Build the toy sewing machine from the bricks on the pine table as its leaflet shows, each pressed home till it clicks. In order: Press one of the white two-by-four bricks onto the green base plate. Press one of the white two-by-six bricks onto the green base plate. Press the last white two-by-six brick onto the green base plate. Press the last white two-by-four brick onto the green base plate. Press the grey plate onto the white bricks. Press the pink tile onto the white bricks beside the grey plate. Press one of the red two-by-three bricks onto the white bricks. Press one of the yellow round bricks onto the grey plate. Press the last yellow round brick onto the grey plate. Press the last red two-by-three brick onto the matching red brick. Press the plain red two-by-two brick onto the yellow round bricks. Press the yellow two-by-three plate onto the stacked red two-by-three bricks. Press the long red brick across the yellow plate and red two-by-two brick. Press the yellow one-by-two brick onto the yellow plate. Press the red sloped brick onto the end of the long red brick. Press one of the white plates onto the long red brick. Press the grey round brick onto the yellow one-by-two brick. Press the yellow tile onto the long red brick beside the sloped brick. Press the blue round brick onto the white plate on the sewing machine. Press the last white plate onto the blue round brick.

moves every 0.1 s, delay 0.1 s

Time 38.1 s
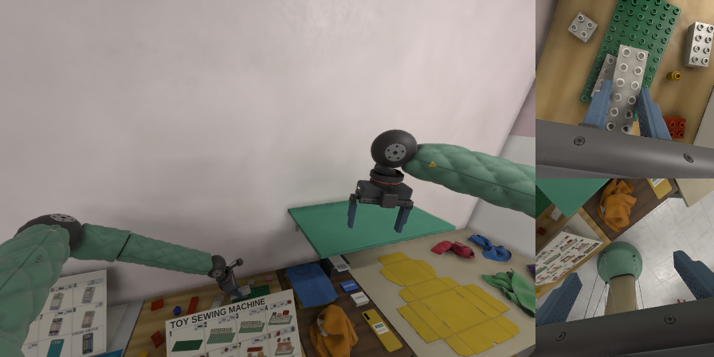C521 R571577353500600500599500484110e675554289 L468705402540591514535499406030e358578344

L534503515501508500500e536513521
L522506509500505500500e527514514
L513508504500503500500e520515509
L505506501e512511505
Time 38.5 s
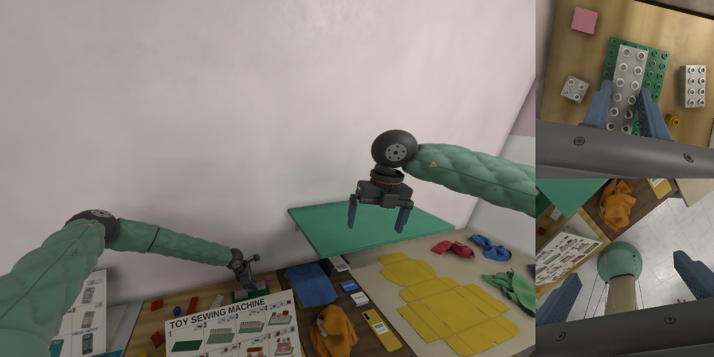C521 R571577353500600500599500484110e674554288 L483706410541591509522500403030e372581353

hold
hold
hold
hold
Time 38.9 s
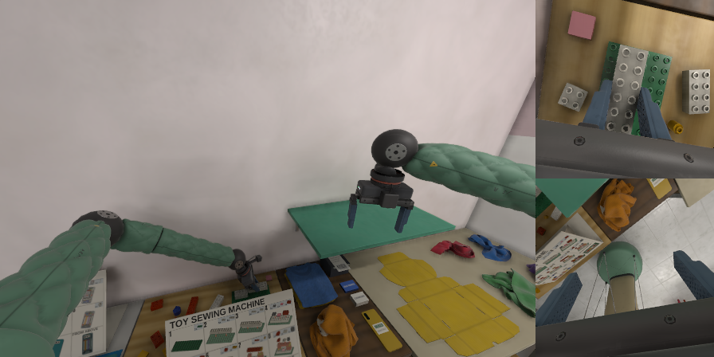C521 R571577353500600500599500484110e675554289 L485708411541591509521500402030e374582354

hold
L499499498
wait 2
L499498499
hold
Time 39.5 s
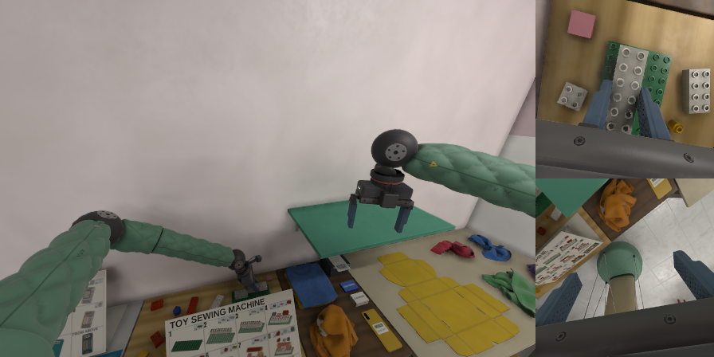C521 R571577353500600500599500484110e675554289 L485708410541591509521500402030e374582354

hold
L500503499
L500507500500501500500
L500510500
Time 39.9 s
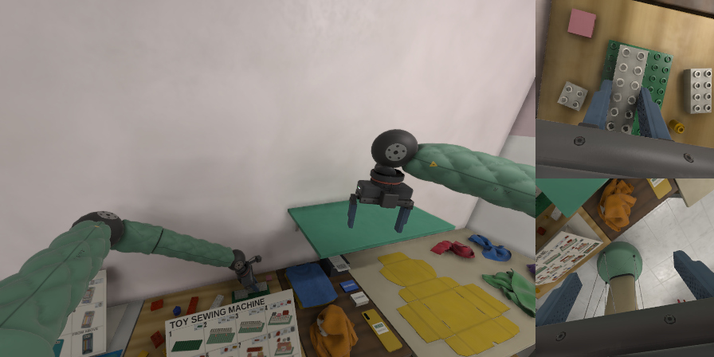C521 R571577353500600500599500484110e675554289 L485709411541591509521500402030e374583354

L500509499
L499506498
L498502498
L498502498
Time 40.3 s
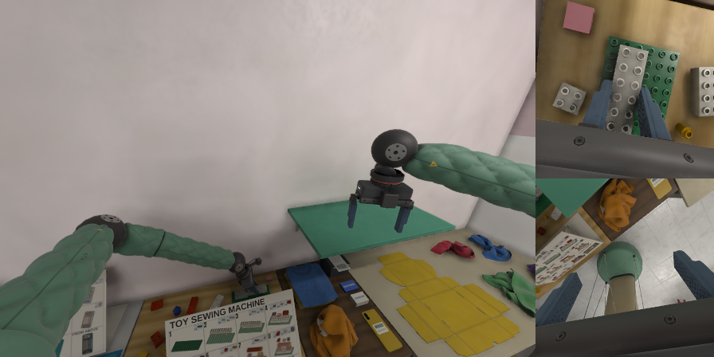C521 R571577353500600500599500484110e675554289 L484713411541591509521500402030e375586354

L499502498
L500503499
L500504499
L500506499
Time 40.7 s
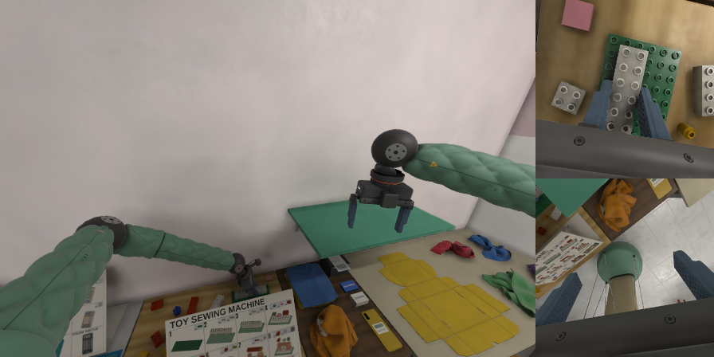C521 R571577353500600500599500484110e675554289 L484714411541591509521500402030e375587354

L500509499
L500512499
L500514499e512511504
L500517499
